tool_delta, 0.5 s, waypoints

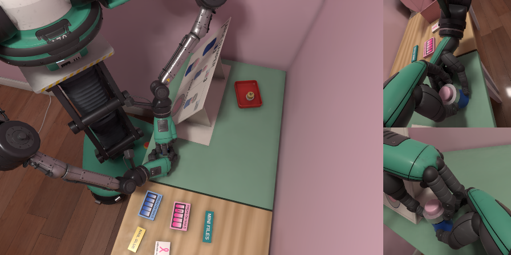R -93 920 374, 2 60 80, 100 0 -2, 31, tips 16 23 124, 24 69 126, 6 69 125, -10 43 56, -22 41 51. L -95 880 383, -1 100 2, -12 -2 99, 35, tips 16 -21 124, 24 -70 125, 6 -72 125, -10 -41 57, -22 -41 52. Base. Camera 939, 1 89 46, 100 -2 0

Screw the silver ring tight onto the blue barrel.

R498499502501500500485t501527492i497483495m499488496r500500500l501499501 L498498499501501551501t500501500i500499500m500499500r500499500l500500500 B500500500
